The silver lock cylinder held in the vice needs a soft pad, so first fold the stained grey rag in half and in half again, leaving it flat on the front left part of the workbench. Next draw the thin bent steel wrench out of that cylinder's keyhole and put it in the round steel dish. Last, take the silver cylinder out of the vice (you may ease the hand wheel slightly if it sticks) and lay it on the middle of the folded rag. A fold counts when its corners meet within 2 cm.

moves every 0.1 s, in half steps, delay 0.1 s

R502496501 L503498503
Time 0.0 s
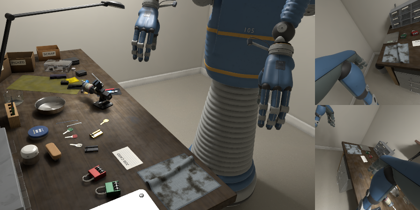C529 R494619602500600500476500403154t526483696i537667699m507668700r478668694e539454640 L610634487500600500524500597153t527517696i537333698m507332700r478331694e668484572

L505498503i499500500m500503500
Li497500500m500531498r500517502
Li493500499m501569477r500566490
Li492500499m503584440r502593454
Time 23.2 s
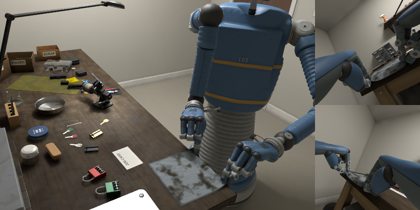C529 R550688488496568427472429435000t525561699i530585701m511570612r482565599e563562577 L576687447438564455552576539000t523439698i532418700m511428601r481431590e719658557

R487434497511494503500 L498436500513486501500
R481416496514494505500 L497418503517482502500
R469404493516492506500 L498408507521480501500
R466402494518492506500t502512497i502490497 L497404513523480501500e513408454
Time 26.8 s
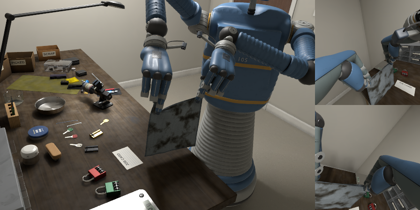C529 R505627470493596474506474404000t524562699i531583700m511572602r482569591e502530622 L548628496460588474494526596000t523439698i532417700m511428601r481431590e679612543

hold
hold
hold
hold
hold
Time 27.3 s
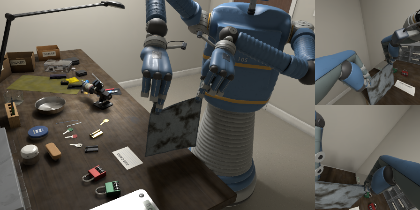C529 R505627470493596474506474404000t523562699i531582700m511572602r482568590e503530622 L548628496460588474494526596000t523439698i532417700m511428601r481431590e679612543

hold
hold
hold
hold
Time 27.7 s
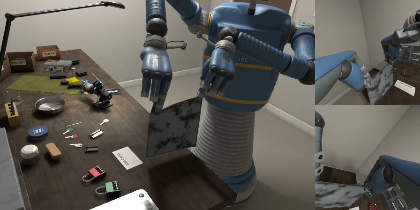C529 R505627470493596474506474404000t523562699i531582700m511572602r482568590e503530622 L548628496460588474494526596000t523439698i532417700m511428601r481431590e679612543

hold
hold
hold
hold
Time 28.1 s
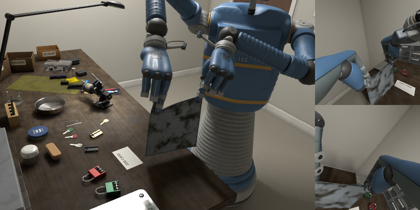C529 R505627470493596474505474404000t523562699i531582700m511572602r482568590e503530622 L548628496460588474494526596000t523439698i532417700m511428601r481431590e679612543

hold
hold
hold
hold
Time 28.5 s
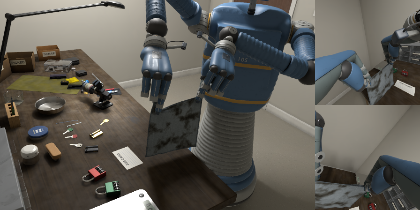C529 R505627470493596474506474404000t523562699i531582700m511572602r482568590e503530622 L548628496460588474494526596000t523439698i532417700m511428601r481431590e679612543

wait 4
R508498498 L503494503
R512498497 L502494508500502502500
R515500494 L499492513
R517502494 L497492515
R518506491 L499496513
R518510489 L500502510
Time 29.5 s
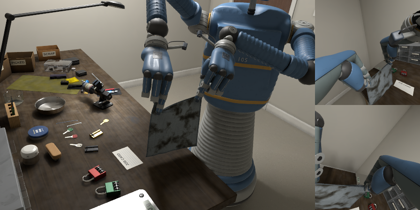C529 R506627470493596474505474403000t523562699i531582700m511572602r482568590e504529621 L547627497459588474494526596000t523439698i532417700m511428601r481431590e678612543

R519516487 L505510503
R519522485 L507518496500502502500
R522530480 L513526487
R523534476 L519534477
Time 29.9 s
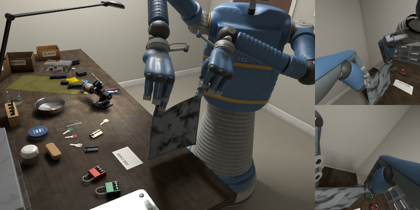C529 R508630468493596474505475403000t523562699i531582700m511572602r482568590e506530618 L547629497459588474495526596000t523439698i532417700m511428601r481431590e679614543

R525540469 L525538467e522530499
R528544464 L529542460e529534499
R531544459t507534487i505469487m500501499r500501499 L534546453e533534498
R533544457t507535486i506469486 L539548447e536530497
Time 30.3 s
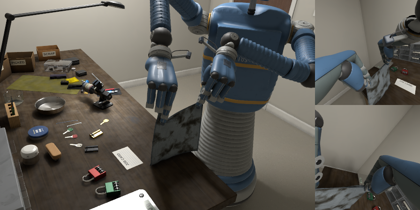C529 R511637463493596474506475403000t523562699i531582700m511572602r482569590e509535611 L550635492459588475495525597000t523439698i532417700m511428601r481431590e684618543

R536544452t507537485i505467485 L541548441e541532498
R536546452i505468485 L545548438
R537546450 L546550435
R537546450 L546550435
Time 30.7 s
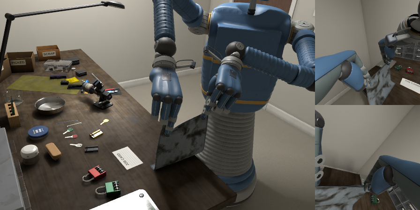C529 R515643456493596475506475403000t523562699i532581700m511573601r482569590e512539605 L555642485459588475495525597000t523439698i532417700m511428601r481431590e688621542

R537544450 L546550433
R537544450 L544550436498500500500e532528503
R536544452 L544550436e528528504
R534544453 L543548438e526526504
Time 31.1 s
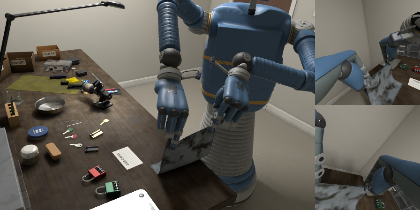C529 R521652447493597475506475403000t523562699i532581700m511573601r482569590e518550595 L562651473459588475495525597000t523439698i532417700m511428601r481431590e696625542

R532542455 L543548438e524524505
R533540457 L540544443e522522505
R528534464 L535540450e514522505
R524526473 L529530460
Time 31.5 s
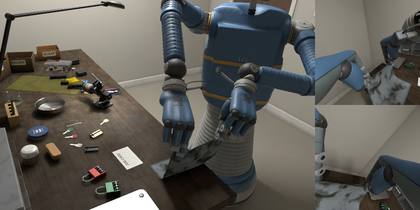C529 R525659439493597475506475403000t523562699i532581700m511573601r482569590e522559589 L568659464459588475495525597000t523439698i532417700m511428601r481431590e701628543

R517514486 L521518476
hold
R506498501t507535487i505470487 L508500498
Rt506528490i503476490m500500499r499500499
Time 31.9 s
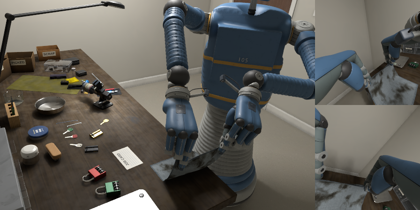C529 R527662436493596474506475403000t523562699i532581700m511573601r482569590e524561587 L570662460458587475495526597000t523439698i532417700m511428601r481431590e702629543

Rt506522493i503482493m500500498r499501498
Rt504519494i498485494m500500499r500500499
Rr500500501 L502498501
Rt510516496i500484494m500500501
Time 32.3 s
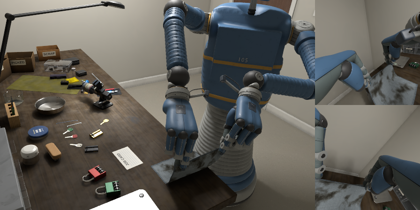C529 R528662436493596474506474404000t517567697i532581700m511573599r481570588e524562587 L570662459458587474495526596000t523439698i532417700m511428601r481431590e702629543

Rt512520494i503480492
Rt513521493i504478491r500499501
Rt513523493i504477491
Rt513526491i504474489
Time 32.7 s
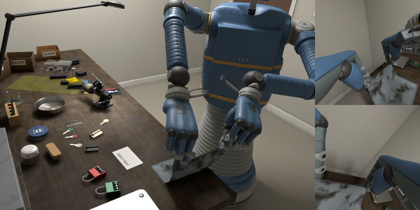C529 R528662436493596474506474404000t516566697i532580700m511573600r481569590e524562587 L570662459459587474495526596000t523439698i532417700m511428601r481431590e702629543

Rt512529490i503472488
Rt511526491i502476490
Rt510520494i500483493m500500499r500501499
Rt511519495i501484494
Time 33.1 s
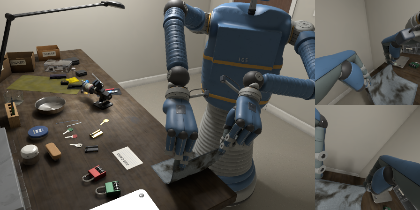C529 R527662436493596474506474404000t517566697i533578699m511573600r481569590e524562587 L570662459459587474495526596000t523439698i532417700m511428601r481431590e702629543

Rt513523493i504480492m500500501
R500498510t513527491i504476490 L498498511
R496502519t513530489i504474488r500499501 L491500523
R490510533498502500500t511527490i500479490 L478504538
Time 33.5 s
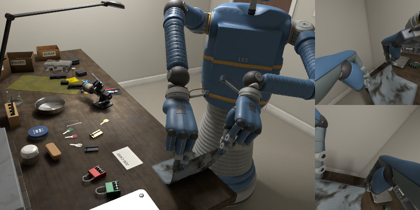C529 R527662436493596474505474404000t518565698i535577699m511573601r481570589e524562587 L570662460459587474495526596000t523439698i532417700m511428601r481431590e702629543

R485514547t511521494i500485494m500500498r500500499 L469510551
R479520557500502502500t512520494m500500499r500501499 L465516560e463518509
R478526561t512523493i501481492 L464522564501502498500e462522511
R476530561t513526491i503478490m500500501r500500501 L464528564
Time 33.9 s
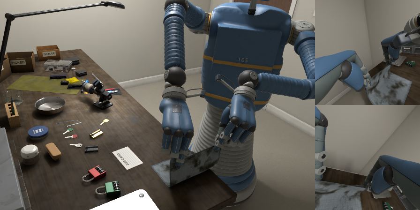C529 R523665443493596473505473404000t516566697i533578699m511573600r481570589e526554589 L565664467458587474495526596000t523439698i532417700m511428601r481431590e699631544

R474536562504500501500t513530489i503474488 L466534562504502499500
R473536560t514532488i505471487 L469536557
R475538558506500501500t515533488i506470486 L472540554
R478538553 L475540549504500501500
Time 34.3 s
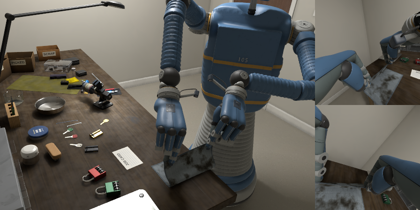C529 R519670450493596473505474404000t515567697i532578699m511573601r481569590e526551590 L560669475459588476496525597000t523439698i532417700m511428601r481431590e695634545

R485536547506500501500 L478538544e473528515
R485538541 L482536537e475526514
R490536535507500502500 L485536532504500499500e475524514
R491536531t515532488i505471486 L488536528e481522513
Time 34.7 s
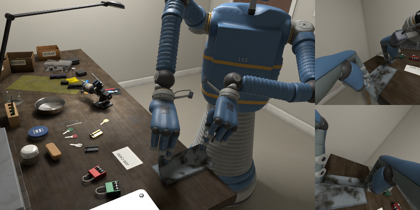C529 R515675457493597475504475403000t514567697i532578699m511573601r481569590e525550591 L556676482459588477495523597000t523439698i532417700m511428601r481431590e692638547

R494534526t514526491i504477490r500500499 L488532526504502499500e482518513
R495528522504500501500 L491528523
R498524517t513519494i502483493m500500499 L494522518502500501500
R499514513t513515496i501488495 L497516513502500501500
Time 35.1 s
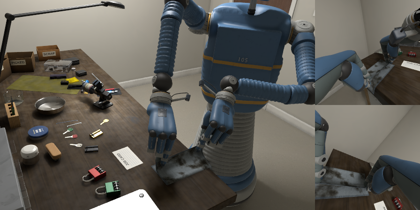C529 R513682462492597478505478403000t515567697i532578699m511573601r481569589e525551591 L554682486459589479496522598000t523439698i532417700m511428601r481431590e690641549

hold
Rm500500501r500500501
hold
hold
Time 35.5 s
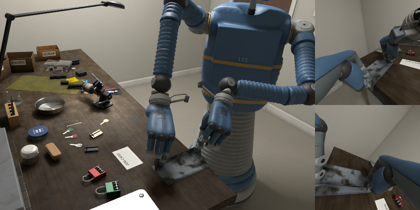C529 R512683463492597479504479402000t514567696i531579699m511573601r481569590e524552591 L553684487458589479496521598000t523439698i532417700m511428601r481431590e690642550

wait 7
Rt514513497i502488496m500499501r500499501 Lt507470489i505531487m500500501
R505498505t512501500i500501500m500498506r501498505 Lt505487495i501512495m500502506r500502505
Rt509483502i497520502m500499509r500498508 Lt504514500i497483500m500503512r500501510
Rt513475501i496528502m500498513r500497513 Lt504528501i496469501m500500510r500503514
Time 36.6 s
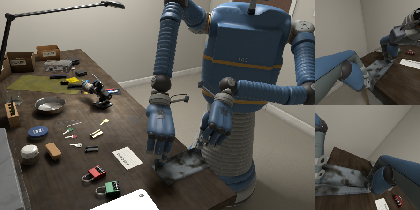C529 R512684463492597479504479402000t514566696i532578699m511571603r481568592e524552591 L553684487459589479496521598000t522439697i531417700m511428603r482432591e690642550

Rt511474501i496530500m500499512r500497511 Lt504532501i496468500m500500512r500503511
Rt504486500i498516499m500500509r500498507 Lt501519500i498478499r500502506
Rt500496500m500500504r500500503 Lt500505500i499492499
Ri500501500
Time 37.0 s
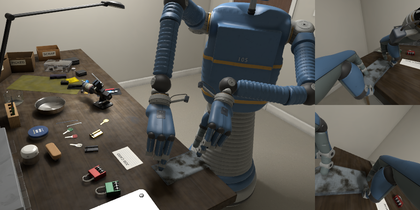C529 R512684463492597479504479402025t527539698i528610700m511570619r481564606e524552591 L553684487459589479496521598037t527469698i527383700m511430619r482436606e690642550

hold
hold
L501496504
R504498507 L499496506
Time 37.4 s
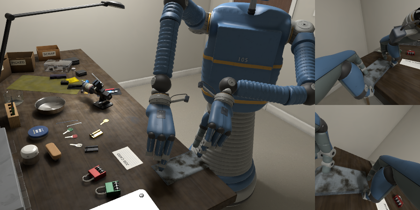C529 R512684463492597479504479402025t527539698i528610700m511570620r481565606e524552591 L553684487459589480496521598036t527468698i527382700m511430619r482436606e690642550

R502498510 L498496509
R499498513t500499500 L497496511
R499498513 L497496511
R497496515 L495496514
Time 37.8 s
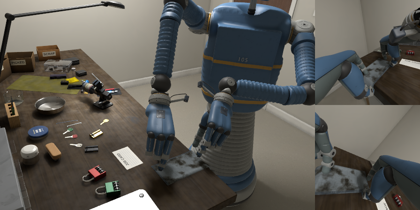C529 R511684464492597479504479402024t527540698i528610700m511570620r481565606e524551591 L553684488459589479496521598036t527468698i527382700m511430619r482436606e689642550

R498496517 L493494514
R496496519 L492494516
R496494519 L490494519
R495494522e486512501 L489494523
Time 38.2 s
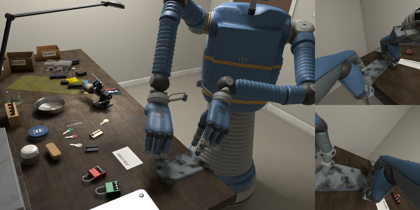C529 R510683466492597478504479402025t526539698i528610700m511570620r481565606e524550592 L551684490459589479496521598036t527468698i527382700m511430619r482436606e688642550

R494494524e484510504 L489492523
R492492525t500501500e483510504 L490490525
R494488524e475508508 L489486523
R494480524 L489480523
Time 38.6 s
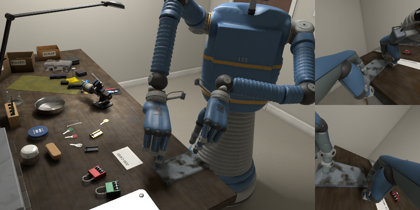C529 R508683469492597478505478402025t526539698i528610700m511570620r481565606e524547593 L549683494458589479496521598036t527468698i527382700m511430619r482436606e686642550

R495474524 L493470520498504499500
R495466520 L505458519487512499500e513492493
R498462519t500499500 L516452517477522499500e542494488
R500458516 L527458510469530499500e568496483
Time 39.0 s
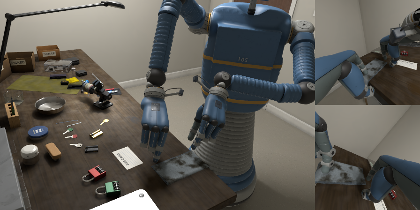C529 R506680472492597478504478402025t527540698i528610700m511570620r481565606e523545595 L548680496458588479497522597036t527468698i527382700m511430619r482436606e686641550

R500458516 L533470498467534498500e583496484
R498460517 L536486487467536498500
R496462519 L538498476467536498500
R497464521500500500500 L538510468467536500500
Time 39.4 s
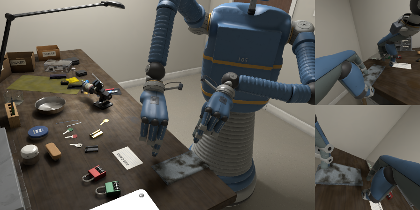C529 R505673474492597478504479402025t526539698i528610700m511570620r481565606e520539600 L552674496455584470515541590036t527468698i527382700m511430619r482436606e701640547

R497462523500502500500 L540516463465536500500
R500462525 L542518461465536500500
R498464527500502500500 L542520461465536500500e582512509
R498464527498502500500 L540520460465536500500e573518513
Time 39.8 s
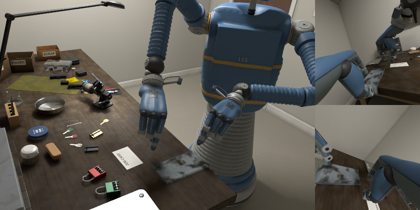C529 R503668477492597478503478402026t526539698i528610700m511570620r481565606e520534604 L557676489450578463532556576036t527468698i527382700m511430619r482436606e715639547

R497468530 L536524462465536500500e562526518
R497468530498502499500 L527528467465536500500e548534521
R497470530500504498500 L516532473465536500500e527550526
R497468530498504500500 L498542482465536500500e503572536
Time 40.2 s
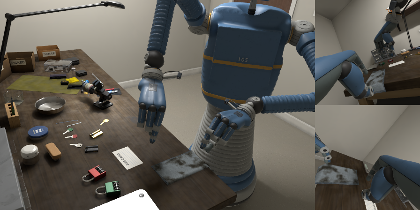C529 R502663481491597476502476403026t526539698i528610700m511570620r481565606e521529607 L561680483443571460545569557036t527468698i527382700m511430619r482436606e724643549

R497470532 L485552489469532499500e481592548
R497470532498502500500 L479560491477524499500
R496470534500504500500 L475558490485514499500
R495470532 L472542486
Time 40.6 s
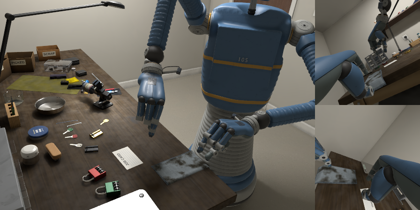C529 R501658485491596475501475403026t526539698i528610700m511570620r481565606e524524610 L559687481436566459554575537036t527468698i527382700m511430619r482436606e722654555

R497472532500504500500 L469524483
R498474527 L473508484
R501480520498502500500 L478500487
R501486512
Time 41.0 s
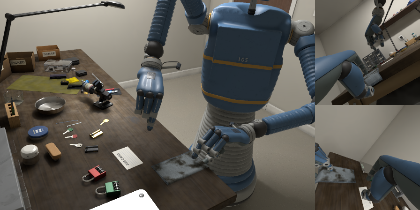C529 R500655489491596475499474403026t526539698i528610700m511570620r481565606e526521612 L554691478435565459555576534036t527468698i527382700m511430619r482436606e716659557

R504492507
hold
hold
hold
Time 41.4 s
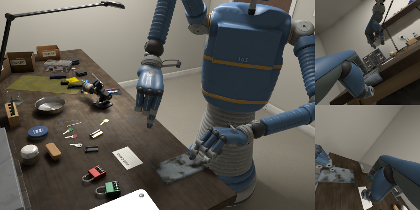C529 R499654491490596474498474404026t526539698i528610700m511570620r481565606e527519613 L553692477436565459555576535036t527468698i527382700m511430619r482436606e714659557

hold
hold
R505496503
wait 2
L504502501t500505500i500496500
L504508501t500506500i500494500
L502512500
L498510499
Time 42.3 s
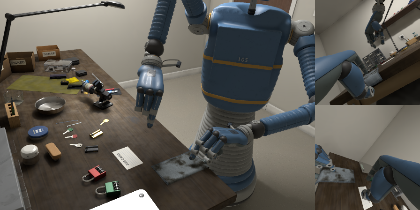C529 R500654491490596474498474404026t526539698i528610700m511570620r481565606e527519613 L553693477436565459555576535043t527473698i527377700m511430619r482436606e714660558

L491504496
L486498493
hold
hold
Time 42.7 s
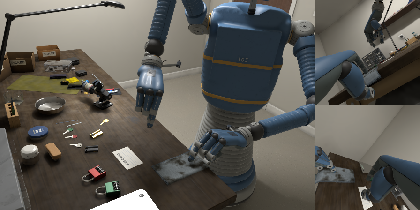C529 R500654491490596474498474404026t526539698i528610700m511570620r481565606e527519613 L552694476436565459555576535045t527474698i527376700m511430619r482436606e712662559

hold
hold
hold
hold
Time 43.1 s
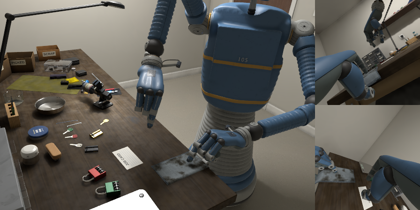C529 R500654491490596474498474404026t526539698i528610700m511570620r481565606e527519613 L551694476436565459555576535045t527474698i527376700m511430619r482436606e711662559

hold
L502494501
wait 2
L507492504t500491500i500505500
L510492508
L513490509t500492500i500505500
L510486508t500499500i500505500
L510486508i500505500
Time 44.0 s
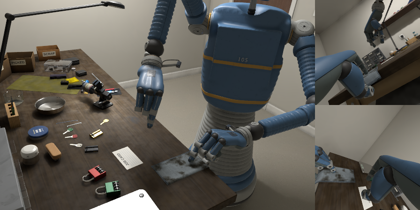C529 R500654491490596474498474403026t526539698i528610700m511570620r481565606e527519613 L552694477436565459554576535036t527468699i527382700m511430619r482436606e713661559

L510486506i500505500
L510488506i500505500
R504496501 L508488506i500505500
L507488504i500505500
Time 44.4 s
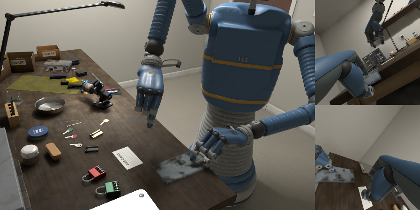C529 R500654491490596474498474404026t526539698i528610700m511570620r481565606e527519613 L553692477436565459554576535033t527468698i527388700m511430619r482436606e714660558

L507488504i501506500
L507486504i501506500
L508486506i501506500
L508486506i500505500
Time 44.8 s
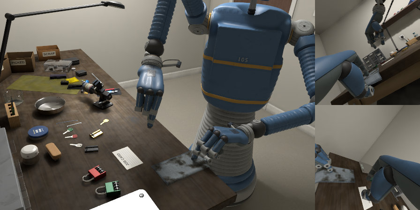C529 R500653491490596474498474403026t526539698i528610700m511570620r481565606e527519613 L554691478436565459554576535030t527468698i529395700m511430619r482436606e716658557

L508486506i500505500
L507486504i500505500
L507486504i501506500
L507488504i501506500
